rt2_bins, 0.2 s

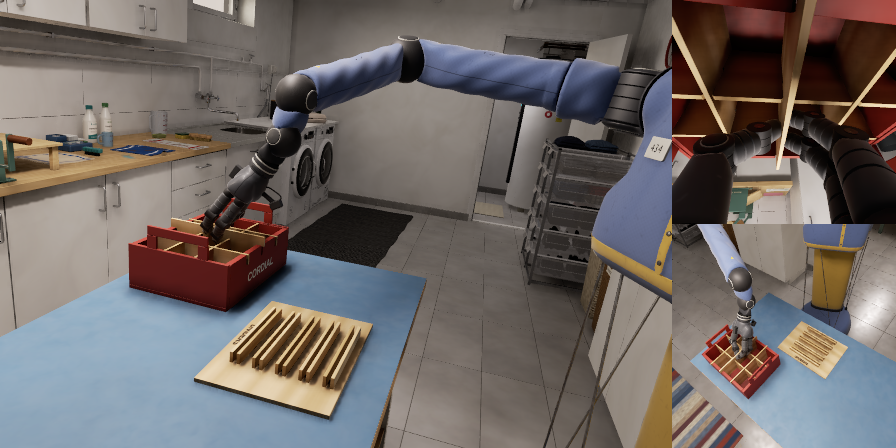R 981 -296 971, 52 -13 -84, 35 93 7, 0, tips 0 -12 176, 15 9 178, -15 9 178. Camera 847 785 1330, -12 -95 -29, -99 10 10

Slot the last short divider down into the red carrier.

0 128 128 120 128 128 128 255 128 128 128 128 128 128 128 128 128
